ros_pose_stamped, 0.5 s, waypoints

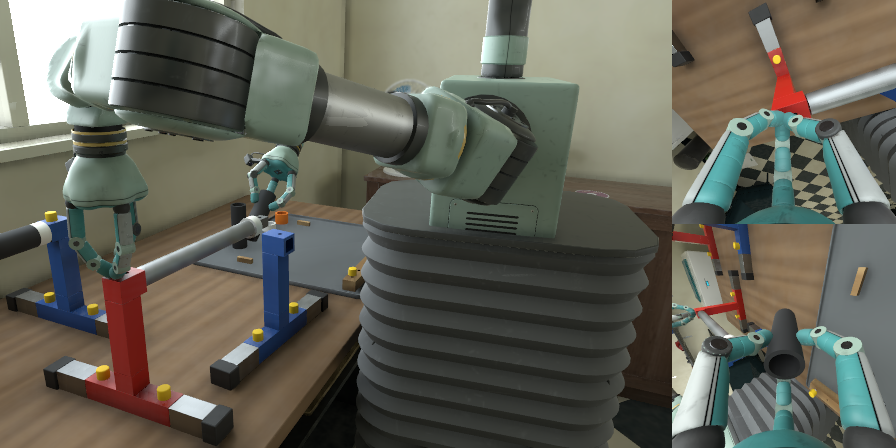R 498 -177 961, 9 74 -67, -56 -51 -65, 31, tips 0 -23 145, 21 13 145, -21 12 145. L 482 331 1016, 1 0 -100, 4 -100 0, 0, tips 0 5 145, 6 -3 145, -3 -4 145. Base. Camera 50 830 1280, 25 -91 -32, -96 -27 2
right_pose: {position: {x: 0.4980, y: -0.1769, z: 0.9615}, orientation: {x: -0.867, y: 0.288, z: 0.078, w: 0.400}}
right_gripper: {position: 0.0314}
right_thumb: {thumb_x: 0.0000, thumb_y: -0.0228, thumb_z: 0.1449}
right_index: {index_x: 0.0207, index_y: 0.0125, index_z: 0.1450}
right_middle: {middle_x: -0.0209, middle_y: 0.0118, middle_z: 0.1450}
left_pose: {position: {x: 0.4818, y: 0.3311, z: 1.0163}, orientation: {x: 1.000, y: 0.022, z: 0.004, w: 0.001}}
left_gripper: {position: 0.0000}
left_thumb: {thumb_x: 0.0000, thumb_y: 0.0047, thumb_z: 0.1450}
left_index: {index_x: 0.0063, index_y: -0.0026, index_z: 0.1452}
left_middle: {middle_x: -0.0033, middle_y: -0.0041, middle_z: 0.1451}
base: {forward: 0.0000, left: 0.0000, turn_left: 0.000}

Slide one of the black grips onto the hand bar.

right_pose: {position: {x: 0.4191, y: -0.1488, z: 0.9697}, orientation: {x: -0.664, y: 0.228, z: 0.136, w: 0.699}}
right_gripper: {position: 0.0165}
right_thumb: {thumb_x: 0.0000, thumb_y: 0.0055, thumb_z: 0.1284}
right_index: {index_x: -0.0143, index_y: -0.0095, index_z: 0.1190}
right_middle: {middle_x: 0.0147, middle_y: -0.0076, middle_z: 0.1191}
left_pose: {position: {x: 0.4814, y: 0.3329, z: 1.0074}, orientation: {x: 1.000, y: 0.022, z: 0.001, w: 0.000}}
left_gripper: {position: 0.0487}
left_thumb: {thumb_x: 0.0000, thumb_y: -0.0254, thumb_z: 0.1219}
left_index: {index_x: -0.0298, index_y: 0.0170, index_z: 0.1088}
left_middle: {middle_x: 0.0325, middle_y: 0.0186, middle_z: 0.1071}
base: {forward: 0.0001, left: 0.0000, turn_left: 0.000}
